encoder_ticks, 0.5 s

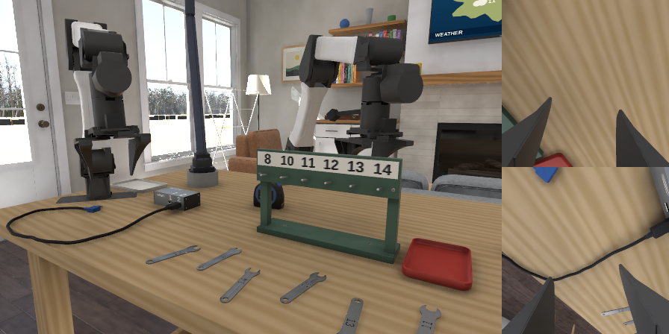R joints 14 -4 110 67 89 -1, 294 -239 109, 12 4 -99, -27 96 1, 75. L joints 1 26 76 80 90 1, 398 294 109, -2 1 -100, 0 100 1, 75. Camera 1012 -165 236, -94 30 -17, 31 95 0
2213,2008,3299,2806,3066,2034,75,2060,2341,2912,2953,3076,2061,75

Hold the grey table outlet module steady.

2512,1740,3530,2717,3111,2134,72,2060,2341,2911,2953,3076,2061,75
